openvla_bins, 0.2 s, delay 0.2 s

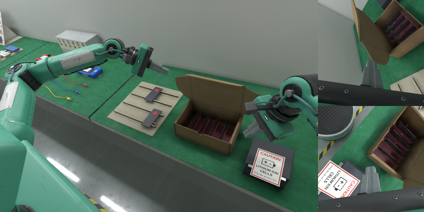R 270 82 579, -20 54 82, -31 -83 47, 0. L 24 -136 746, 91 38 14, -40 78 48, 0. Base. Camera 1449, -16 -71 -69

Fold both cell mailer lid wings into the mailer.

153 107 135 130 131 169 0 133 134 140 93 103 140 0 128 128 128
